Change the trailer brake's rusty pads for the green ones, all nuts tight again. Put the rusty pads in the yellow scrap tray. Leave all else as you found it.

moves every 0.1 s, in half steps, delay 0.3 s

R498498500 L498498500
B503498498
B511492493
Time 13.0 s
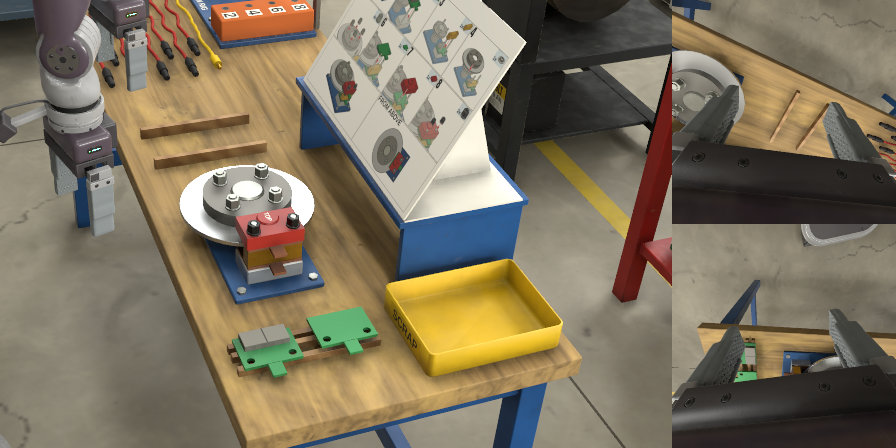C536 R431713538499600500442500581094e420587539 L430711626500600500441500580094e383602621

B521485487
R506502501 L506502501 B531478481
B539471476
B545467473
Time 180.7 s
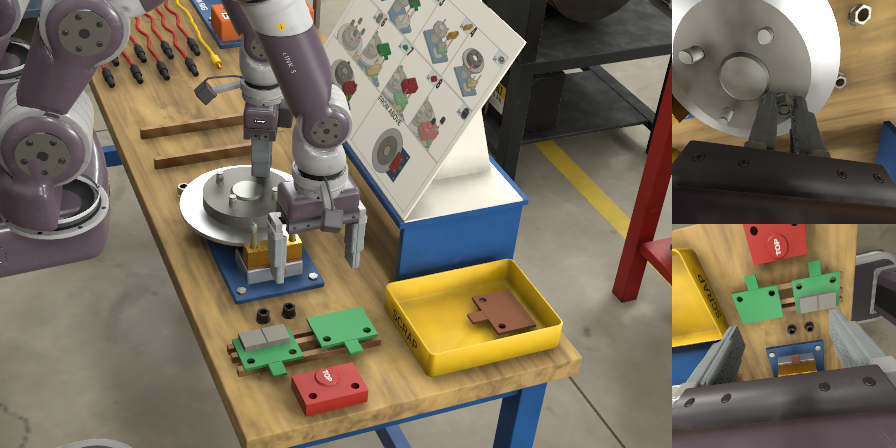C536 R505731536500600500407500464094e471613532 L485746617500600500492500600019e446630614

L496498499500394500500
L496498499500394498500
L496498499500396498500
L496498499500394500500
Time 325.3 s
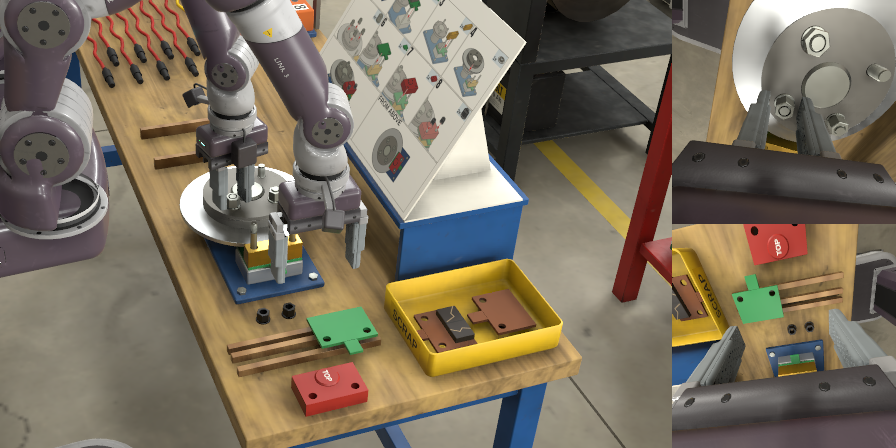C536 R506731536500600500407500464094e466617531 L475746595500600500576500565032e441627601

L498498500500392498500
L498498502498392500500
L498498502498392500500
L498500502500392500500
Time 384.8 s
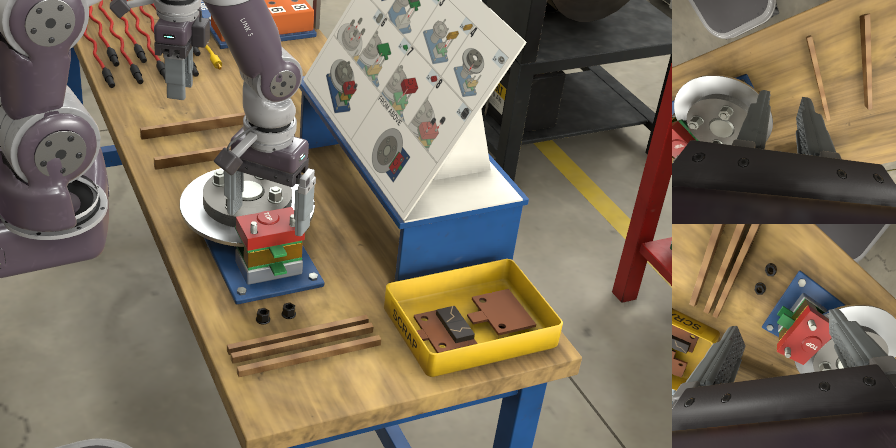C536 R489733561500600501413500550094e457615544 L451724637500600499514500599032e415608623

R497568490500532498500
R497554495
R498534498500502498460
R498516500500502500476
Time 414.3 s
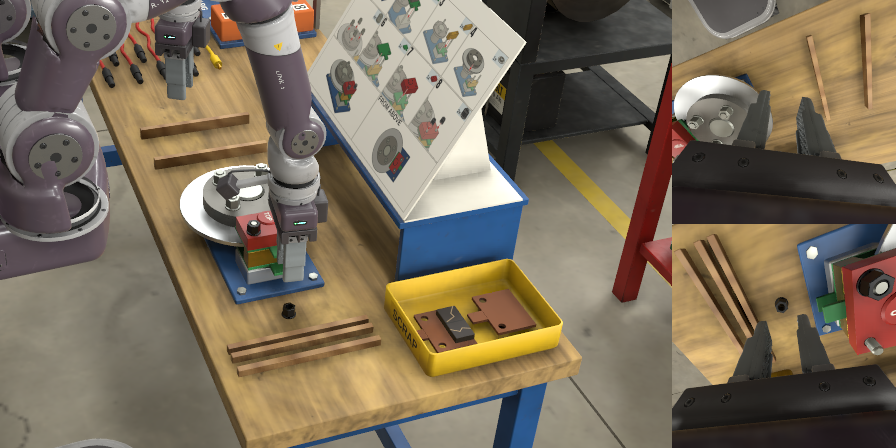C536 R497750556499600501473499596030e474627547 L451724637500600500514500599032e415608623

hold
R498512500498498500500
R498528500498496500500
R498548500500496500500
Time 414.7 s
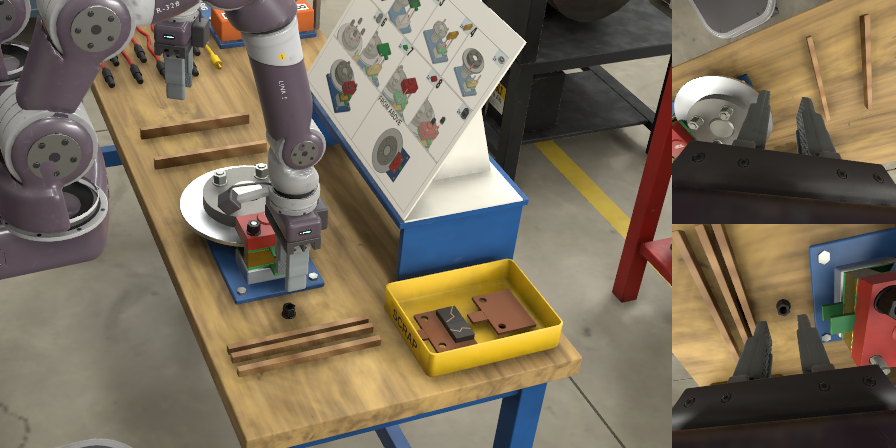C536 R498752556500600501464499593030e475629547 L451723637500600500514500599032e415608623

R498560498500496500500
R498550498
R498532500
R498516500
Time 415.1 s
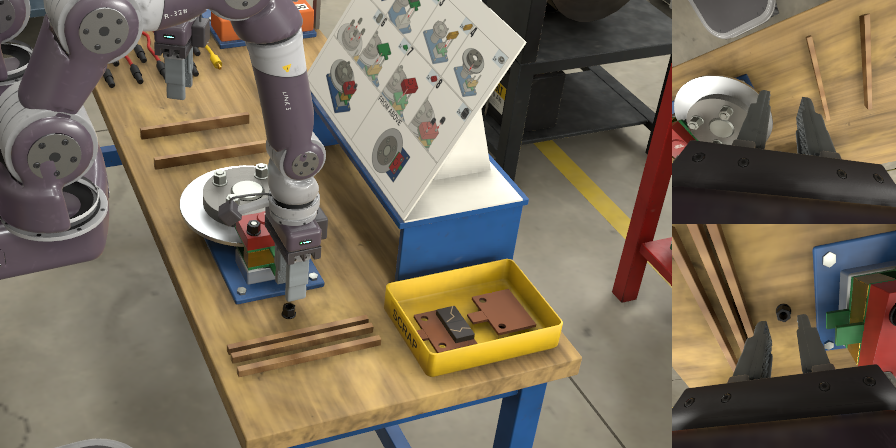C536 R497759556500600500462500593030e478635549 L451724637500600500514500599032e415608623

hold
hold
R498500500500500498470
hold
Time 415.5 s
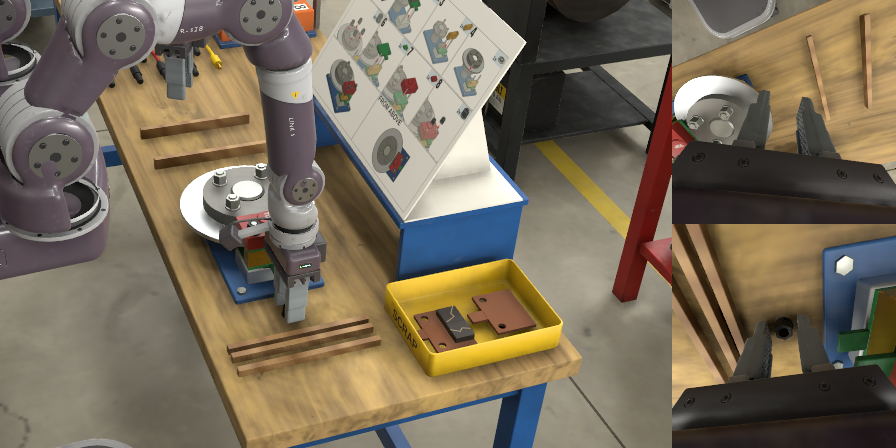C536 R498767556500600500461500592030e482642550 L451724637500600500514500599032e415608623

hold
hold
hold
hold
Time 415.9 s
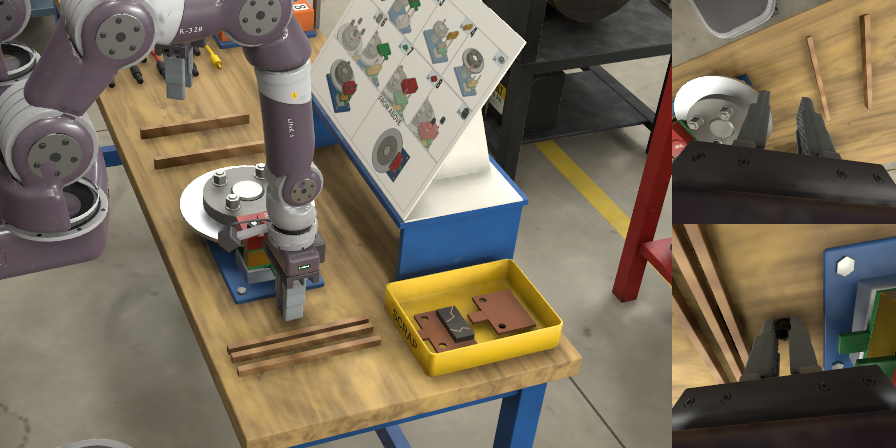C536 R497767556501600500461500592016e482642550 L451724637500600500514500599032e415608623

R498486500
R498472500500498500500
R498452500500492500500
R498438500500480500500
R498442502500448502500
R499454506500418502500
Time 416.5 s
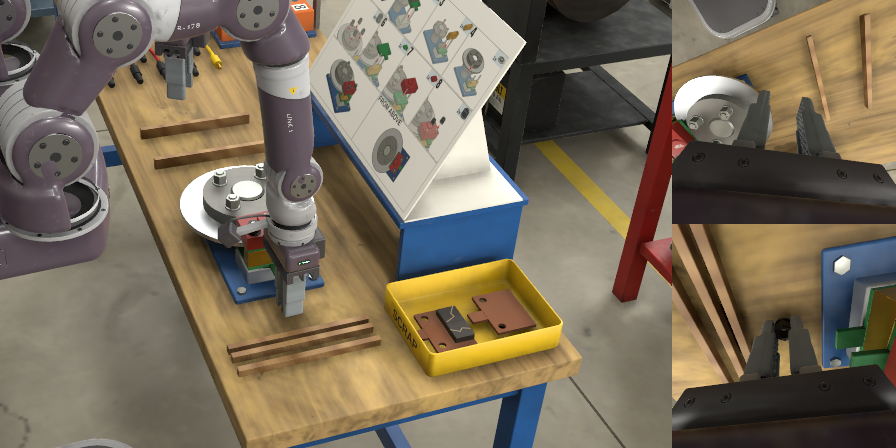C536 R497764556501600500461500592016e481639550 L451724637500600500514500599032e415608623

R501460510500404500500
R498460512498402500500
R498460514498400500500
R498462516500402500500
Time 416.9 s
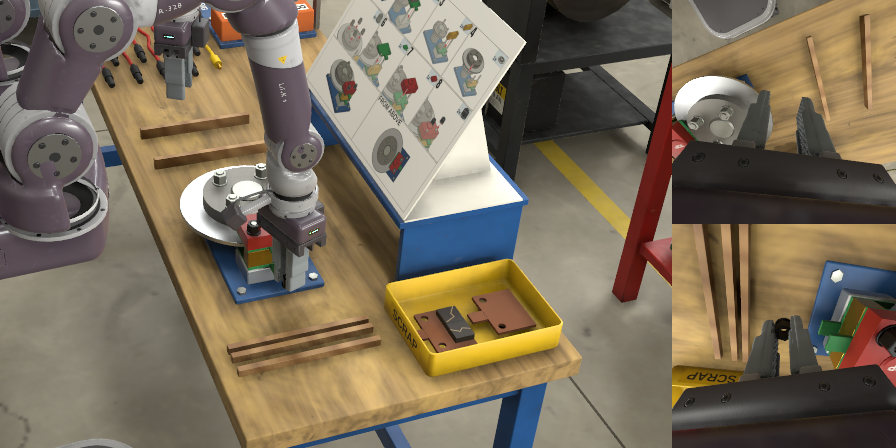C536 R497752557500600500429500571016e475629547 L451723637500600500514500599032e415608623

R497466520500404500500
R499466524500404500500
R498468526500402500500
R498470528500402500500
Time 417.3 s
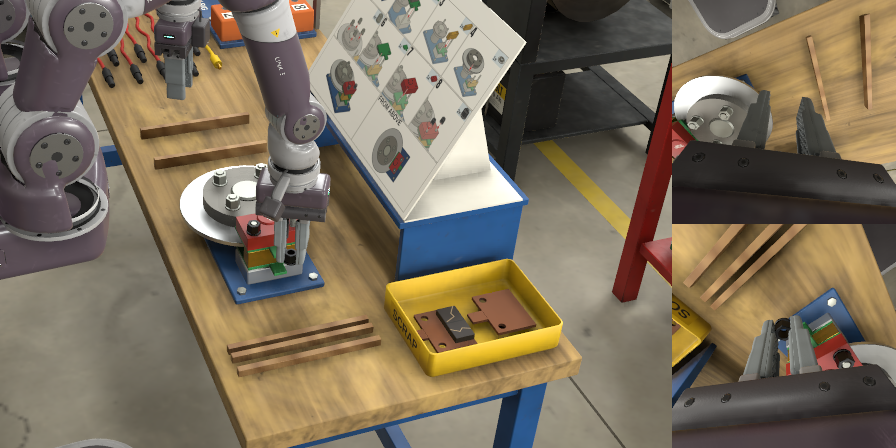C536 R497744560500600500400500502016e470624547 L451724637500600500514500599032e415608623

R498472528500402500500
R498474530500402500500
R499476532500404500500
R499478534500406500500
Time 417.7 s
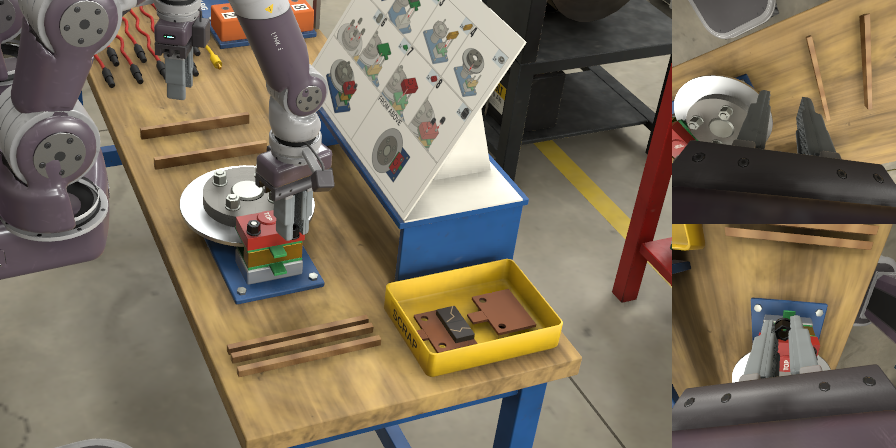C536 R497737566500600500425500433016e466620549 L451724637500600500514500599032e415608623

R497482532500410500500
R498484528500420500500
R497488520502444500500
R498492512502466500500
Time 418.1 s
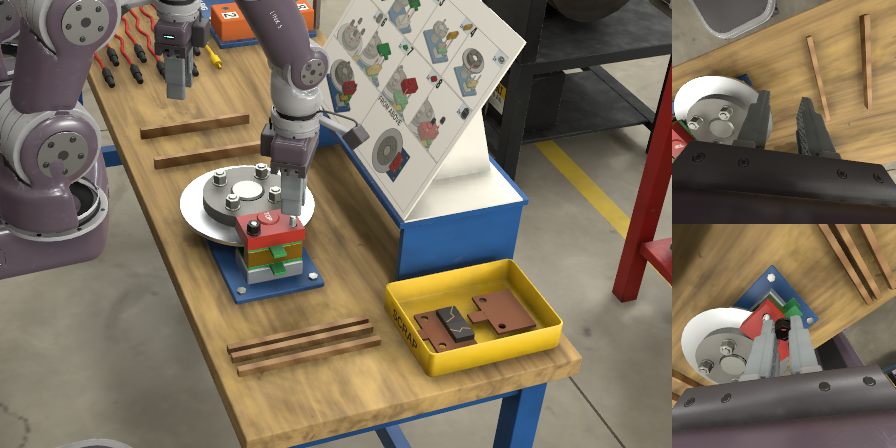C536 R498732573500600500491500400016e464618551 L451724637500600500514500599032e415608623

R499496504500484500500
hold
hold
R498506500
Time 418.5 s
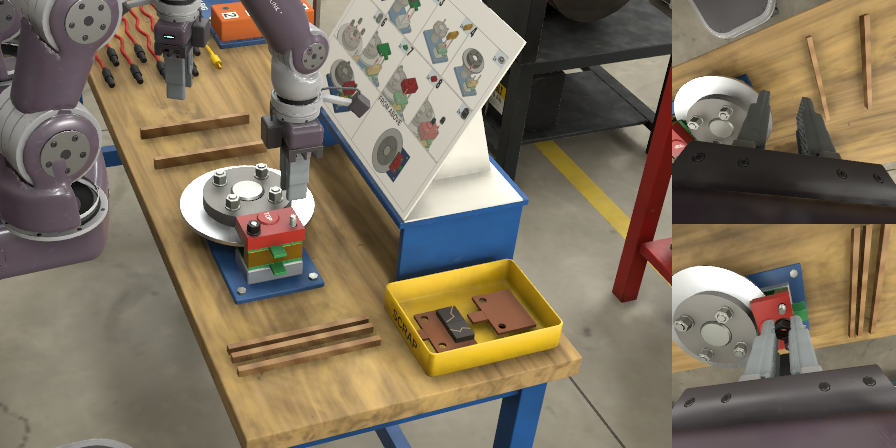C536 R497730578500600500535500407016e463617553 L451724637500600500514500599032e415608623

R498514500
R500524500
R500530500
R498526498
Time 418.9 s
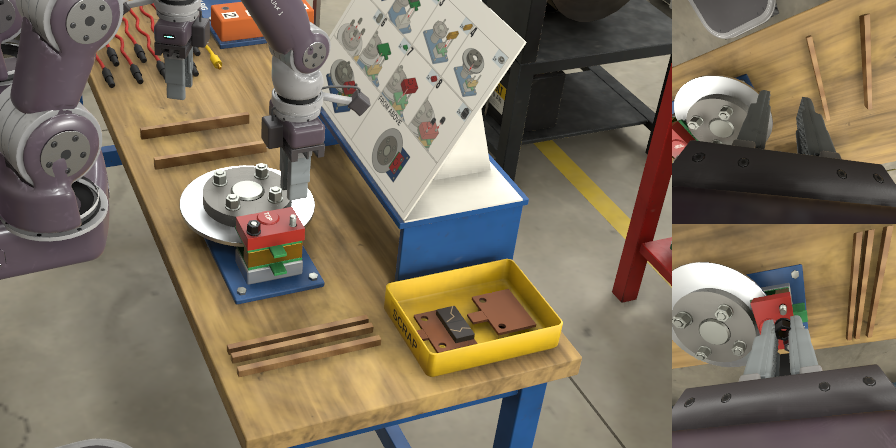C536 R497731578500600500537500407016e463618553 L451724637500600500514500599032e415608623

R498518498
R498508498
hold
R498498500
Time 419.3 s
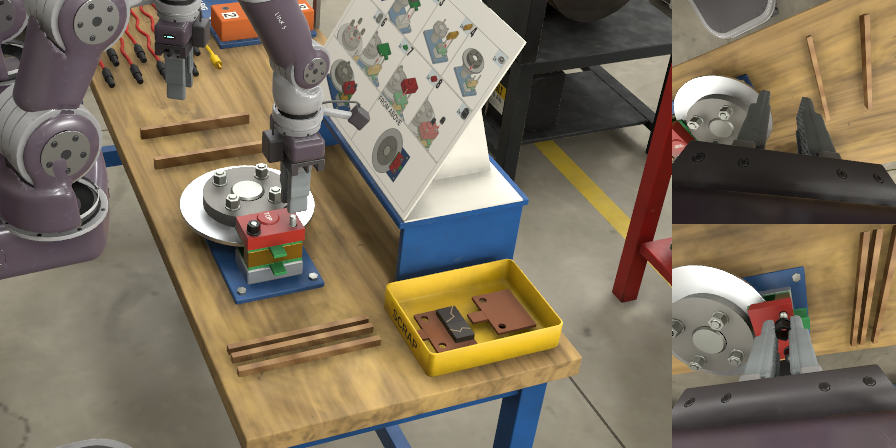C536 R498736578500600499537500407016e466622555 L451724638500600500514500599032e415608623

hold
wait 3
R498502500
R498506500
R500508500
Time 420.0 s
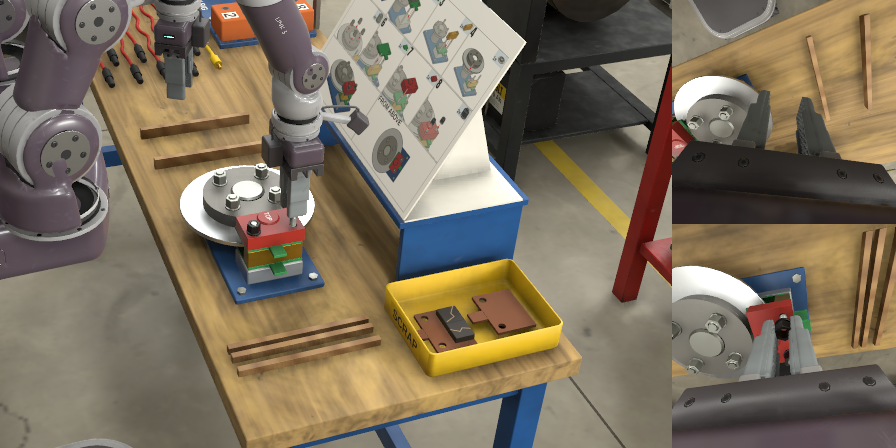C536 R498738578500600500537500407016e466622556 L451724637500600500514500599032e415608623

R498510498
R498510498
R498510498
R498508500
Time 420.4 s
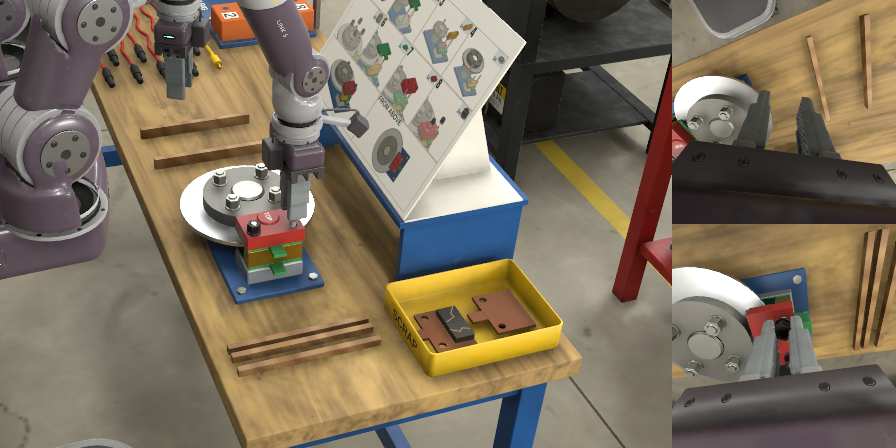C536 R498739578500600500537500407016e467623556 L451724637500600500514500599032e415608623

R500506500
hold
R500500498
R500498498500500498500
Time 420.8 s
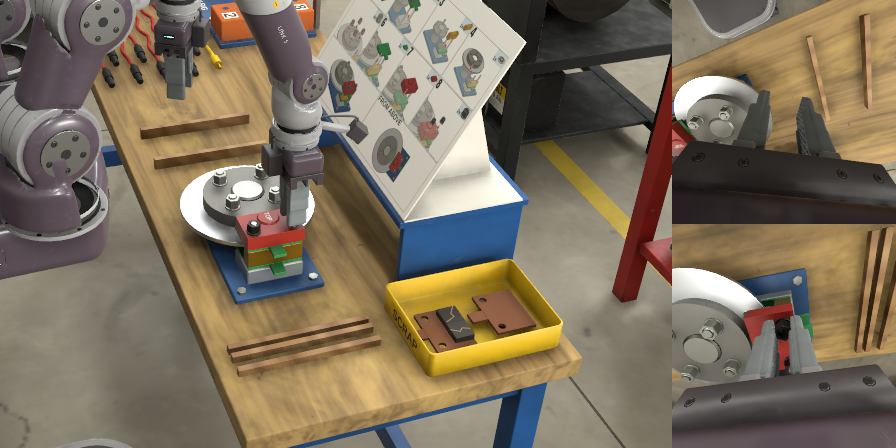C536 R498742578500600500537500407016e468625557 L451724637500600500514500599032e415608623

hold
hold
R500498500500546498500
R500498500500592498500
R500498500500606498500
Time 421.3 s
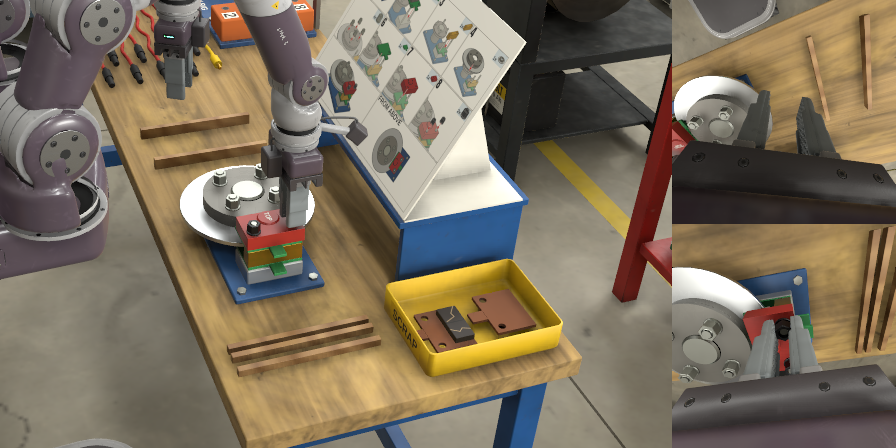C536 R497742578500600500537500407016e468625557 L451724638500600500514500599032e415608623

R500498500500608500500
R500498500502608500500
R500500500500608498500
R500500500500608500500
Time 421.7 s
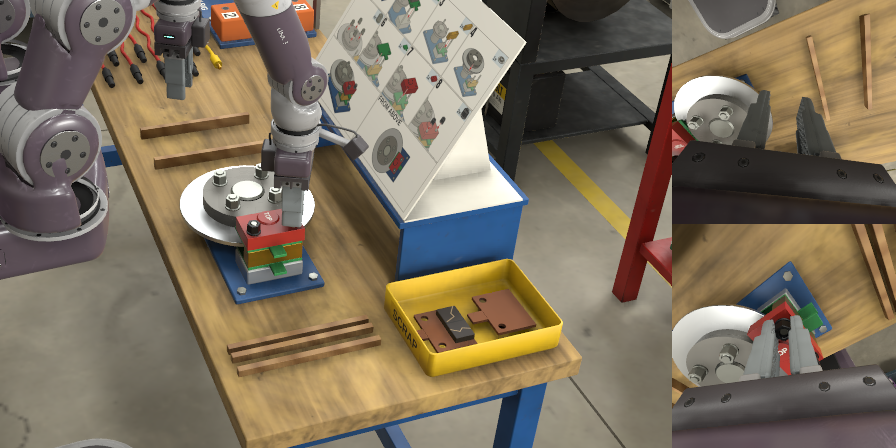C536 R497742578500600500482500402016e468625557 L451724637500600500514500599032e415608623

R500500500502608500500
R500500500502608500500
R500500500502608500500
R500500498502608498500
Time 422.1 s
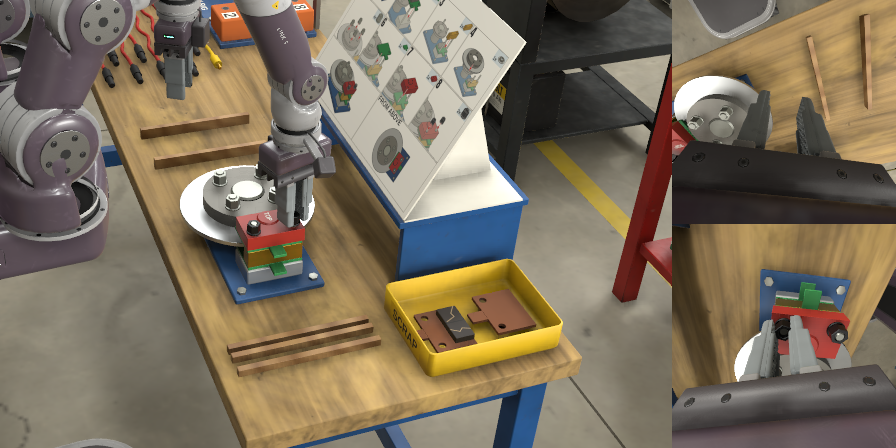C536 R498742578500600500415500447016e468625557 L451723637500600500514500599032e415608623

R500500498500608500500
R500500498500610500500
R500500498502608498500
R500500498502608500500
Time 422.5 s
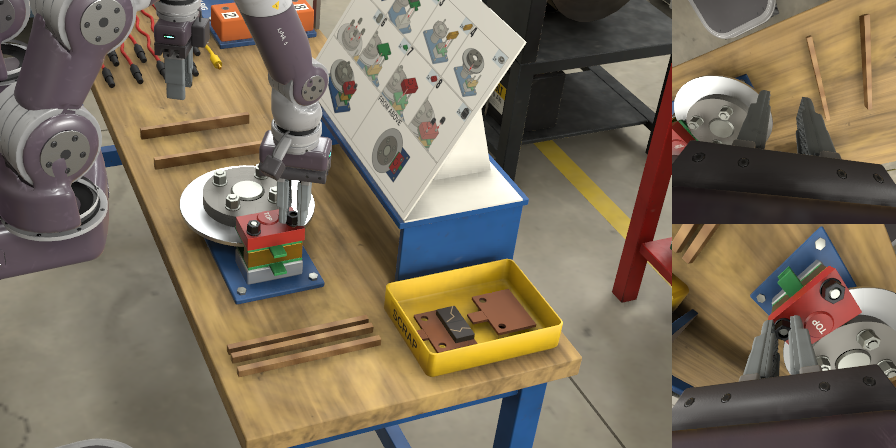C536 R498742578500600500403500526016e468625557 L451724637500600500514500599032e415608623

R500500498502608500500
R500500498500608500500
R500500498500608500500
R500500498502606498500
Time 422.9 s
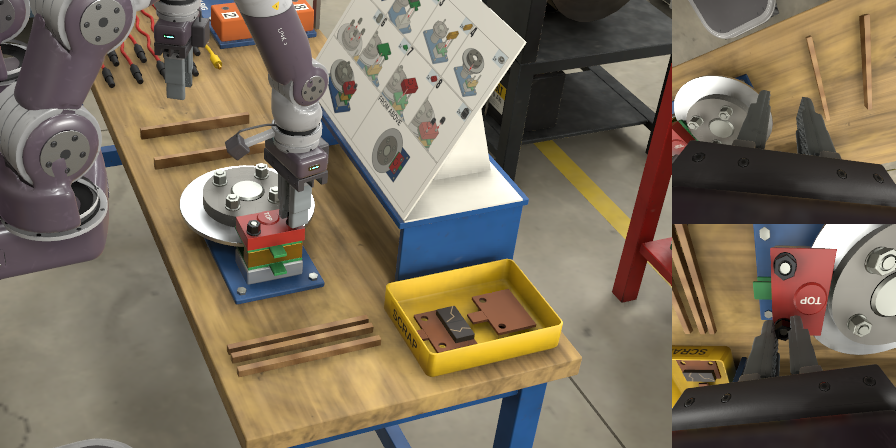C536 R498742578500600500455500589016e468625557 L451724638500600500514500599032e415608623

R500500498502606498500
R500500498502608500500
R500500498502608500500
R500500500500608498500
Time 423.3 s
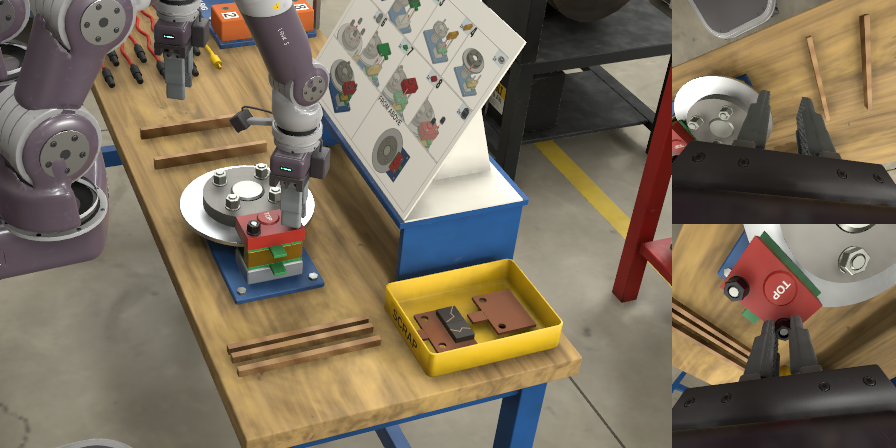C536 R498742578500600500536500593016e468625557 L451724638500600500514500599032e415608623

R500500500500608498500
R500500500502610500500
R500502500502606498500
R500502500502608498500
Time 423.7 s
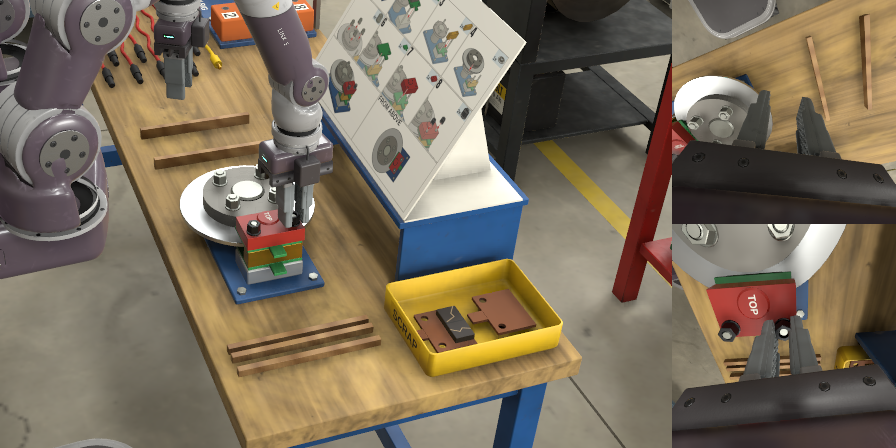C536 R498742578500600499593500537016e468625557 L451724638500600500514500599032e415608623

R500502500502600500514
R500502500500560500500
R500500498500510498500
R498498498500454498500
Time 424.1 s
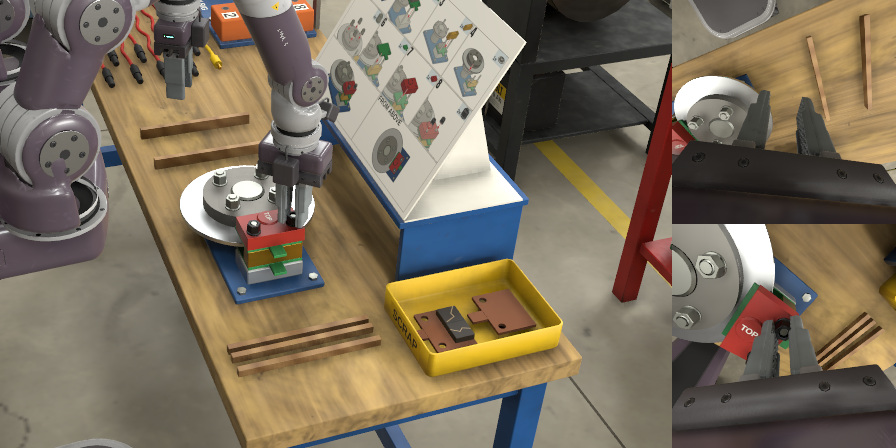C536 R498743578500600500590500456016e468625557 L451723637500600500514500599032e415608623

R496498499500410500500
R498498500500394500500
R498498500500392500500
R498498500500390500500
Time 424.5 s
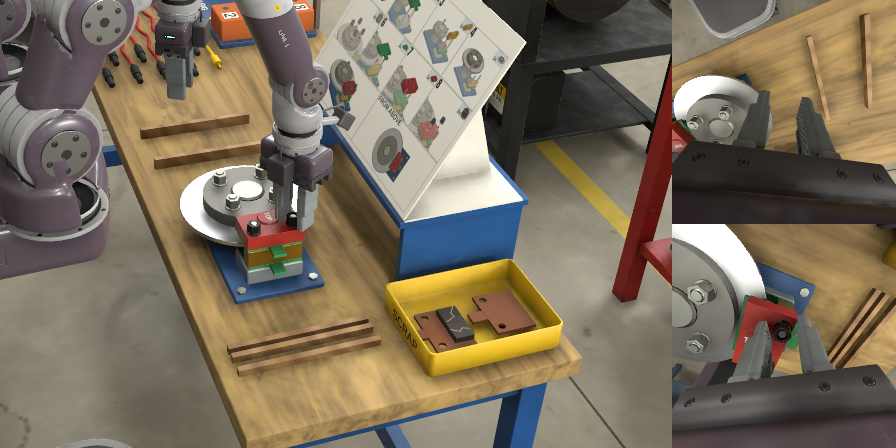C536 R498743578500600500584500446030e468626557 L451724638500600500514500599032e415608623

R498498498500392500500
R498498498500394500500
R498498500500394500500
R500498500500390500500
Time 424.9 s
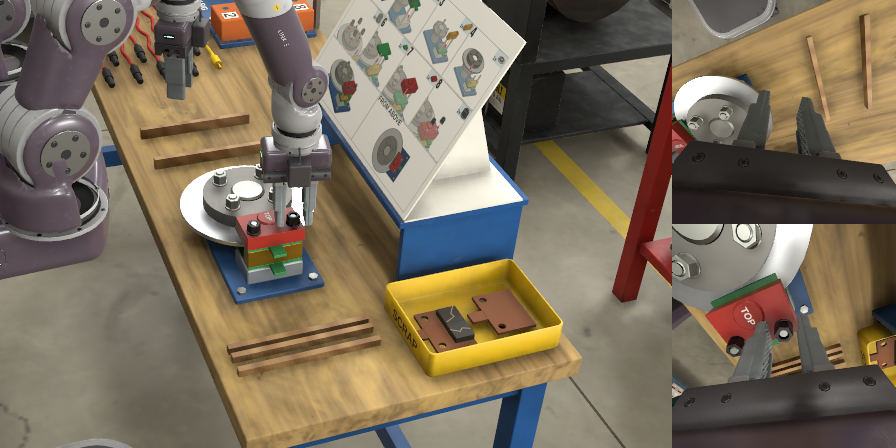C536 R498743578500600500599500516030e468626557 L451724637500600500514500599032e415608623

R500498500500390500500
R498498498500392498500
R498498498498392498500
R498498500498392500500
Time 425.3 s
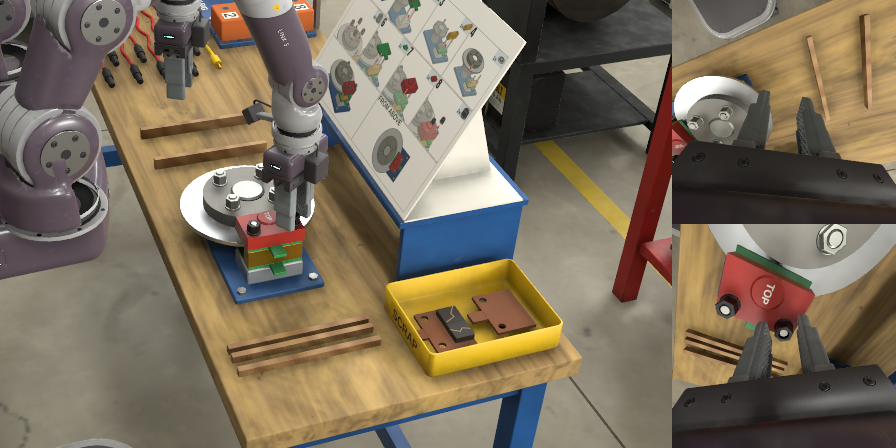C536 R498743578500600500546500589030e469626557 L451724637500600500514500599032e415608623

R498498500500394500500
R498498500500392500500
R498498498498390500500
R500500498498390500500
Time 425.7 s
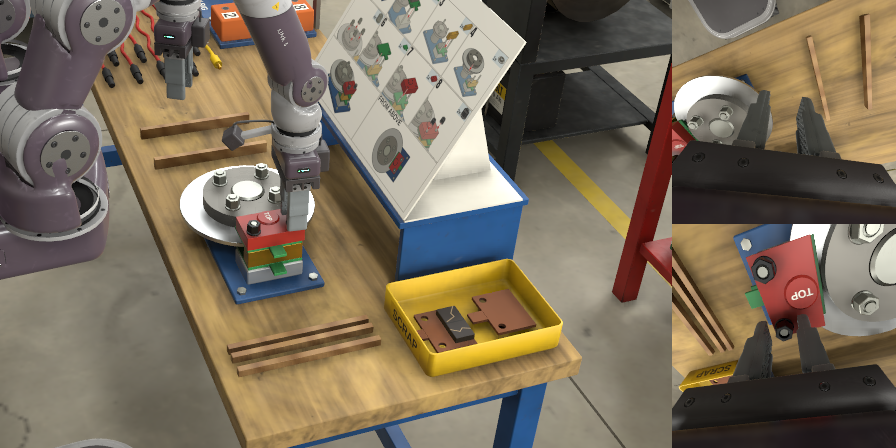C536 R498743578500600500465500594030e468625557 L451724637500600500514500599032e415608623

R498500500500392500500
R498498500500394500500
R498498500500392500500
R498498500500392498500
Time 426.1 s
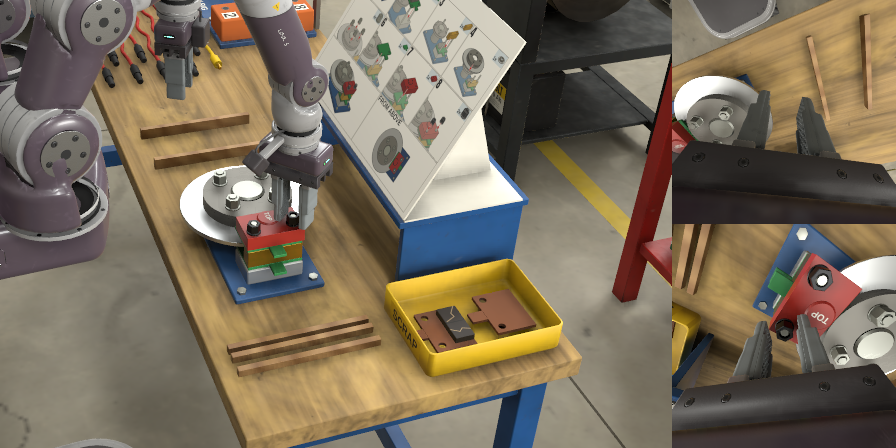C536 R498743578500600500407500536030e468626557 L451724637500600500514500599032e415608623

R498498498500392498500
R498498498498392500500
R500498500498396500500
R500498500500416500500
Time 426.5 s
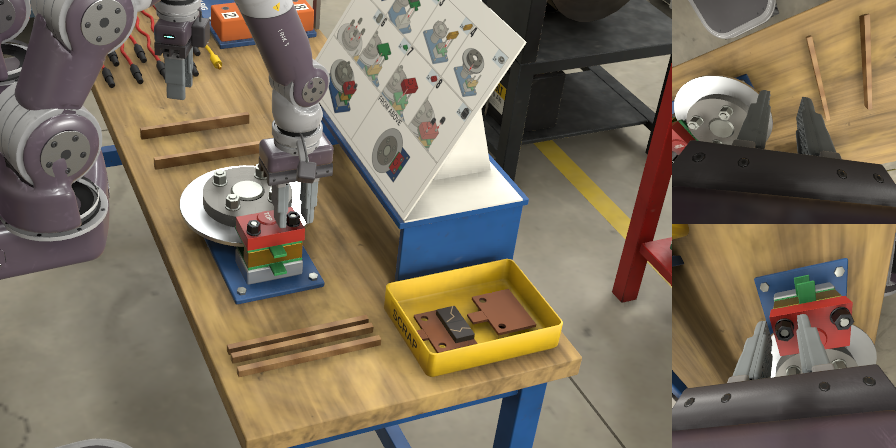C536 R498743578500600500410500455030e468625557 L451724637500600500514500599032e415608623

R498498498500444500470
R498498498500470500500
R498498500500488500500
hold
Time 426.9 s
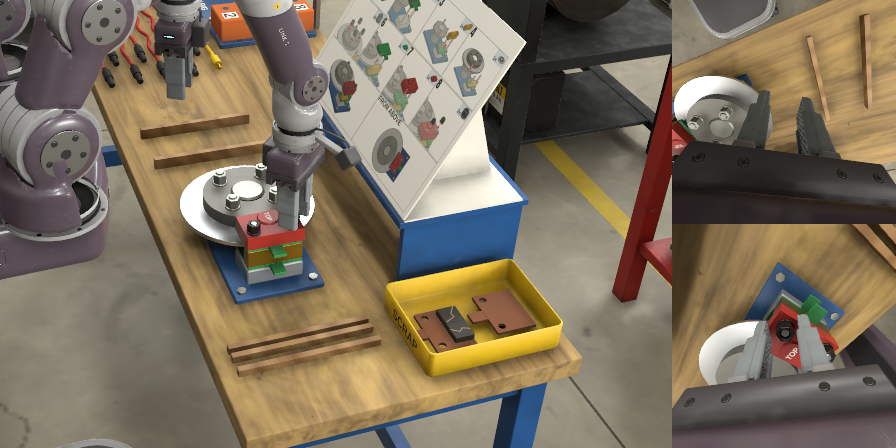C536 R498743578500600500465500406030e468626558 L451724637500600500514500599032e415608623

hold
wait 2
R498498500502544498500
R498498500502588498500
R498498500500604500500
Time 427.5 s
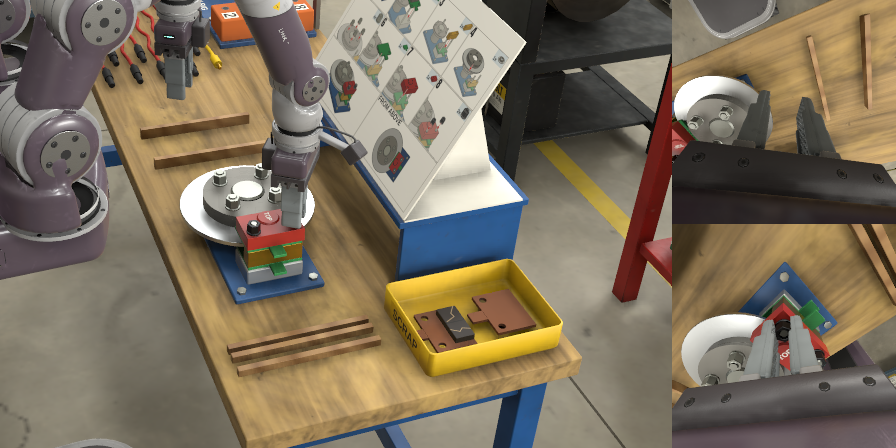C536 R498743578500600500479499402016e468625557 L451724637500600500514500599032e415608623

R500498500502604500500
R500498500502604500500
R500498502500604500500
R500498502502606500500
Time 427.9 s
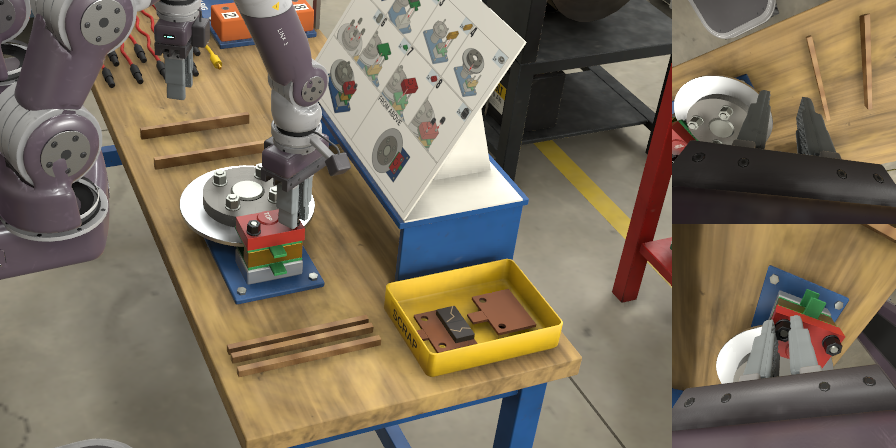C536 R498743578500600500432500427016e468625557 L451724637500600500514500599032e415608623

R500498502502604500500
R500498502502604500500
R500500502502604500500
R500500502502604500500
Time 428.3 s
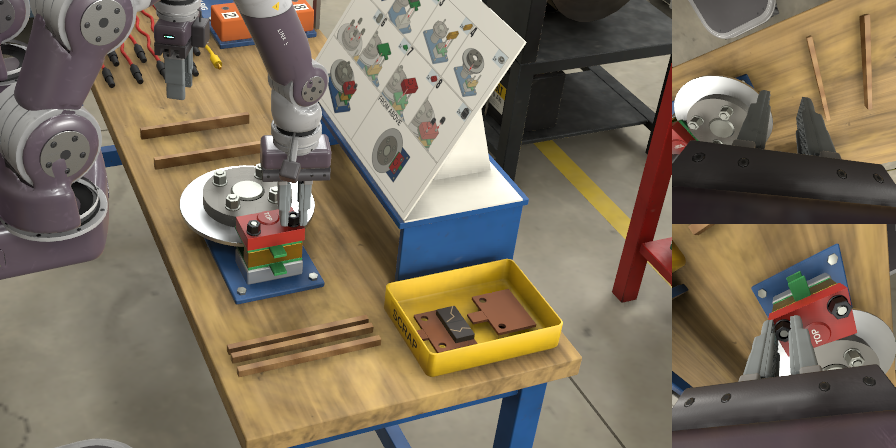C536 R498743578500600500400500499016e468625557 L451723637500600500514500599032e415608623

R502500500502604498500
R502500500502606498500
R502500500502604500500
R502500500502604500500
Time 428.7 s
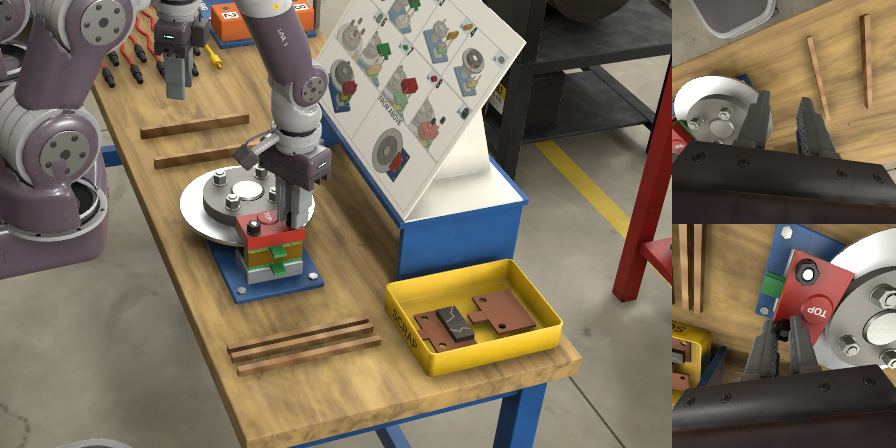C536 R498743578500600500423500563016e468626558 L451723637500600500514500599032e415608623

R502500500502604498500
R502500500500606498500
R502500500502606500500
R502500500502604500500
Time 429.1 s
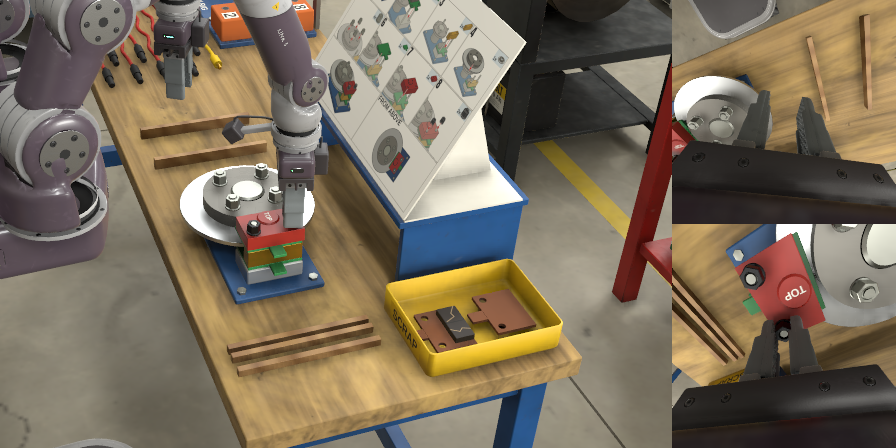C536 R497743578500600500502500600016e469626558 L451724638500600500514500599032e415608623

R502500498500602498500
R502500498500604498500
R500500498500606498500
R500500498500606498500
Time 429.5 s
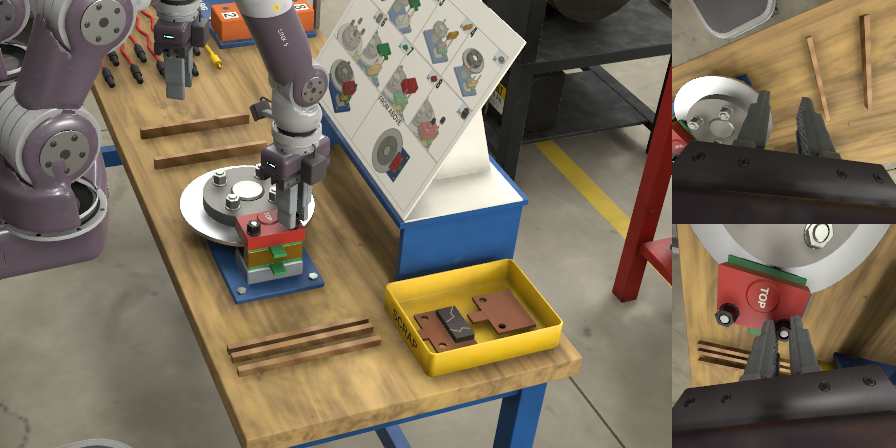C536 R497743578500600500574500568016e469626558 L451724637500600500514500599032e415608623

R500500498500606500500
R500500498500604500500
R500500498500596498514
R500498498500558498500
